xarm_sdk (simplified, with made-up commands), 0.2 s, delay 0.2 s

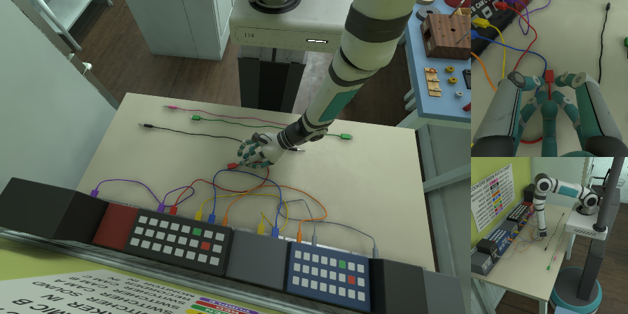R 414 -14 45, 28 -73 -63, -73 26 -63, 24, tips 0 -28 146, 27 -9 147, 7 9 146, 12 -17 93, -11 -4 147. Base. Camera 707 60 735, -39 -15 -91, -22 97 -7
arm.set_servo_cartesian([414.0, -14.2, 44.9, -135.0, -27.4, -134.3])
arm.set_gripper_position(131)
arm.move_thumb(0.0, -28.1, 146.4)
arm.move_index(27.3, -9.2, 146.7)
arm.move_middle(7.0, 9.5, 146.3)
arm.move_ring(12.0, -16.9, 92.9)
arm.move_little(-11.3, -3.6, 146.9)
base.move(0.0, 0.0, 0.0)

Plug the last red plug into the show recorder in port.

arm.set_servo_cartesian([423.9, -43.8, 21.7, -142.7, -23.8, -129.2])
arm.move_thumb(0.0, -28.0, 146.8)
arm.move_index(27.4, -9.1, 145.9)
arm.move_middle(6.7, 8.9, 146.4)
arm.move_ring(11.9, -16.8, 92.9)
arm.move_little(-11.3, -3.4, 146.9)
